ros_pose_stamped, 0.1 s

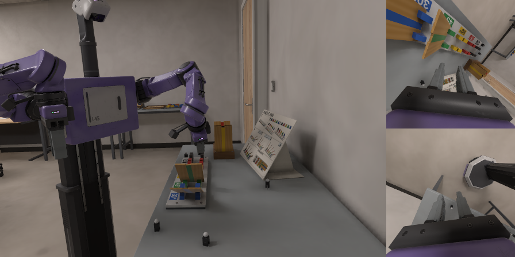R 372 -341 300, 0 1 -100, -94 33 0, 30. L 476 141 211, -33 56 -76, -62 48 62, 30. Base. Camera 1041 -674 472, -58 80 -19, 81 58 -5
right_pose: {position: {x: 0.3718, y: -0.3407, z: 0.2995}, orientation: {x: -0.578, y: 0.816, z: 0.002, w: 0.003}}
right_gripper: {position: 0.0300}
left_pose: {position: {x: 0.4759, y: 0.1412, z: 0.2114}, orientation: {x: 0.378, y: -0.859, z: -0.343, w: 0.041}}
left_gripper: {position: 0.0300}
base: {forward: 0.0000, left: 0.0000, turn_left: 0.000}

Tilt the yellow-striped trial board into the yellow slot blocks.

right_pose: {position: {x: 0.3715, y: -0.3402, z: 0.2998}, orientation: {x: -0.578, y: 0.816, z: 0.001, w: 0.002}}
left_pose: {position: {x: 0.4677, y: 0.2169, z: 0.2187}, orientation: {x: 0.557, y: -0.775, z: -0.297, w: -0.026}}
